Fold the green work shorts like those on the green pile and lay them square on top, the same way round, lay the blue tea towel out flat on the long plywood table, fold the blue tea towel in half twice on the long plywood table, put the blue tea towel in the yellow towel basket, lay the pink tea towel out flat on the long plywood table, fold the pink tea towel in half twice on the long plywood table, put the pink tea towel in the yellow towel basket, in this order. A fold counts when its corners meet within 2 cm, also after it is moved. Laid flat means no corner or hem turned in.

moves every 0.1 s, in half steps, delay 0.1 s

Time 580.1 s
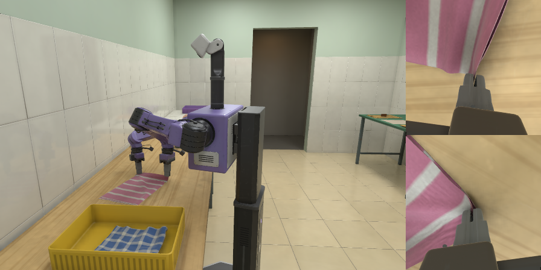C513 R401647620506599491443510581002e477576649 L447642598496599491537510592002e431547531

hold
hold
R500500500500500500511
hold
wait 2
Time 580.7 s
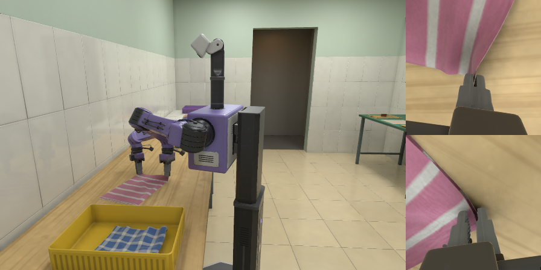C513 R401647620506599491443510581013e477576649 L447642598496599490537510592002e431547531

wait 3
R498500502
R497500504500500500503
R494500509
R494500513500500500504
R493500517
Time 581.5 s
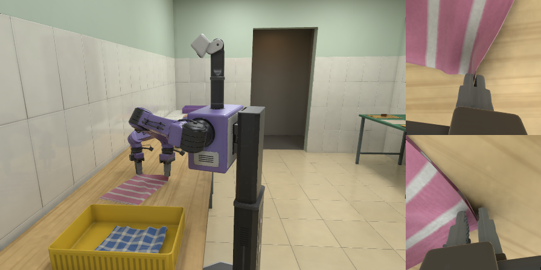C513 R401647621506599491443510581018e477576648 L447642598496599491537510592002e431547531

R494500521500500500503
R496498524500502500500
R500496526496508501500
R505494527487520502500
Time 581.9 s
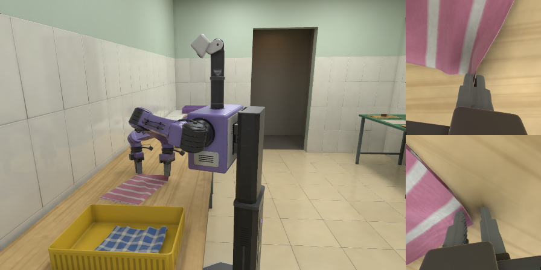C513 R400647625506599491444511582021e477575649 L447642598496599491537510592002e431547531

R514492527481532503505
R522488526477538504500e547508547
R527486523475540504500
R530486517475540504500 L500498498
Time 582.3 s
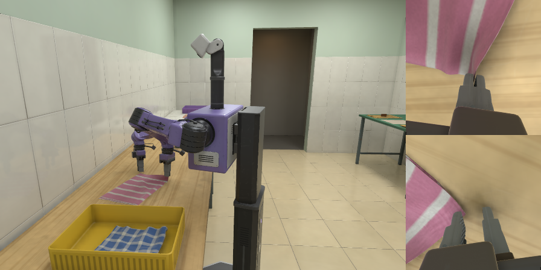C513 R402646628502598481456518588026e481575653 L447642598496599491537510592002e431547531

R531488509473540502503
R528492501474538500500 L499496496
R527494495472536497500 L498494498e495502493
R528496491470534495500 L496494497
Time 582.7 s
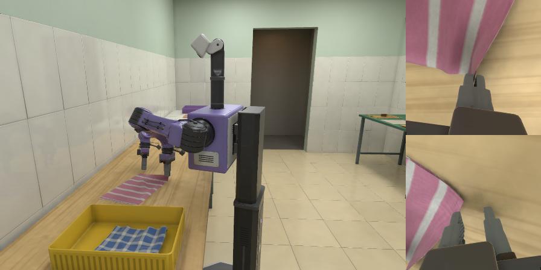C513 R406644630495595468475530592029e489576660 L447641597496599491537510592002e431547531

R528496489470532495500 L496494497
R529496487470532495500
R531496485470532495500 L498494498
R531498483470532495500e547516520 L498494498
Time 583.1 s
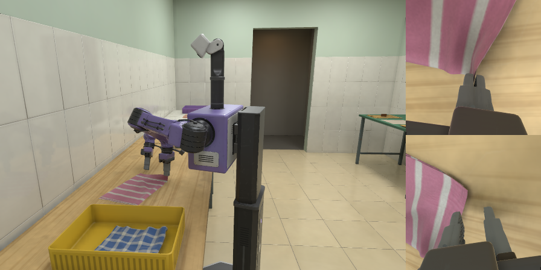C513 R411644628491589455492544589029e496577664 L446641597496599490537510592002e430547530

R532498481469530493503 L499494496
R532500479469530493500 L497494495
R530500477471530493500
R528500476472530495500 L496494497
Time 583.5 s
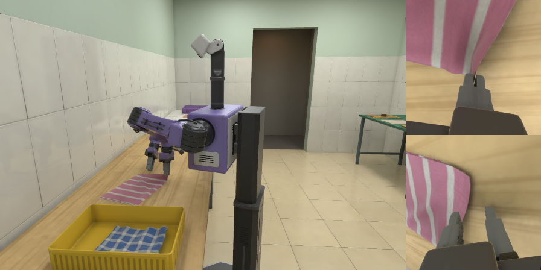C513 R416643625485581443508558581032e504579667 L446640597496599491537510592002e430546530

R526500476474526496500
R522500477478522496500 L498496498
R517500483484516497500 L498496498
R513500486488512498500
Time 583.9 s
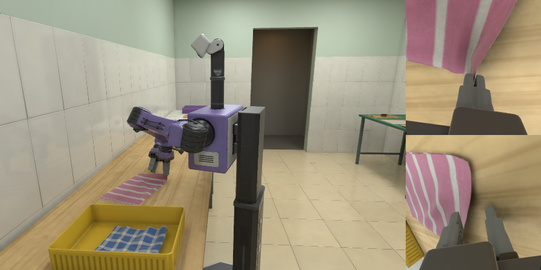C513 R420643621478573436521568571032e511580669 L445639596496599490537510592002e430546529

R508500491
R505502495496504499500
hold
hold
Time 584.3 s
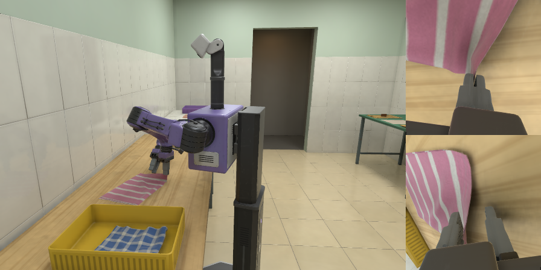C513 R421644620476571434524571567032e513580670 L445639596496599490537510592002e430546529

hold
R501500496498500500500
R499500492
R498502486494500501500
R497502479491500503500
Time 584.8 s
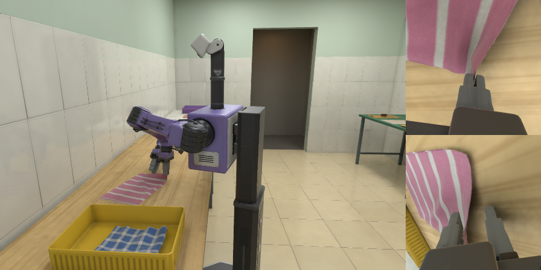C513 R421644620476570433524571566032e513580670 L445639596496599490537510592002e430546529

R496504475489500504500
R495502473489500504500
R495502473491500505500e499516494
R495500473493500503500e499516494
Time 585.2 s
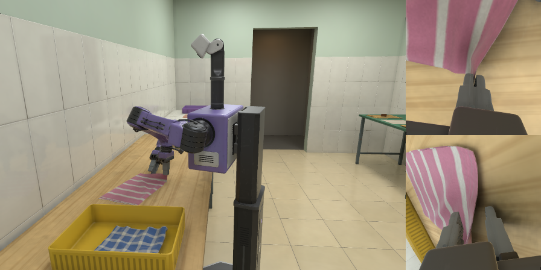C513 R420644615475566429523575562032e513582669 L445639596496599490537510592002e430546529

R494500475
R492498476
R492500478
R491500480
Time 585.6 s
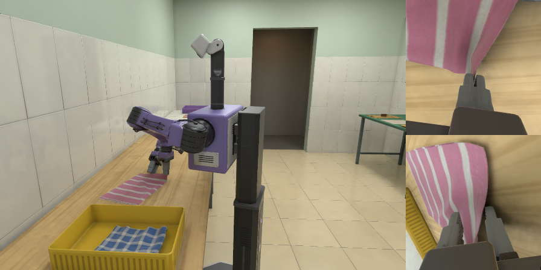C513 R419644612474564428522576560032e512584668 L445639596496599490537510592002e430546529

R493500483
R494500487
hold
hold
